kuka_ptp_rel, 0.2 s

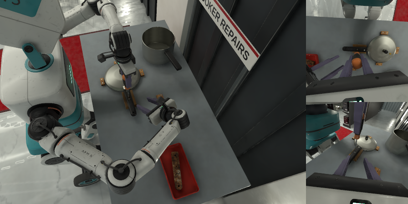R joints 94 51 -103 85 -30 77 -93, 429 -129 127, -35 74 -57, 90 43 0, 54. L joints 110 7 -85 92 -70 96 -81, 373 -36 200, 0 1 -100, -20 98 1, 29. Torso joints 268. Base. Camera 301 -604 971, 17 48 -86, 95 -30 2

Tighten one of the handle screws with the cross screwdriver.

L: PTP_REL {A1 -0.70, A2 0.05, A3 0.77, A4 0.11, A5 -0.67, A6 0.61, A7 -7.37}
L: GRIP(18.9)
